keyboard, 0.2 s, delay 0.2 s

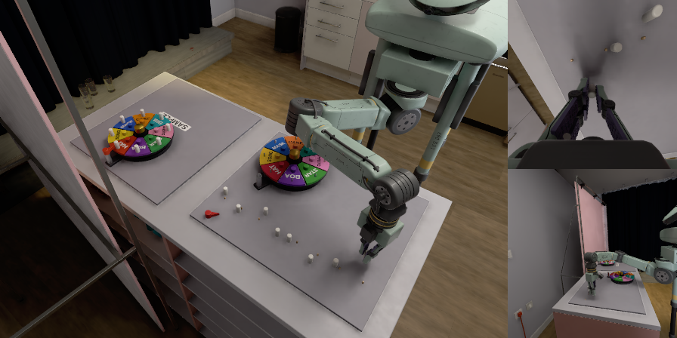R 284 792 461, -1 100 -1, -59 0 81, 11. Base. Camera 855, -1 72 69, 100 1 0

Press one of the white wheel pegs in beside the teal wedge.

> a9 r6 w46 x11
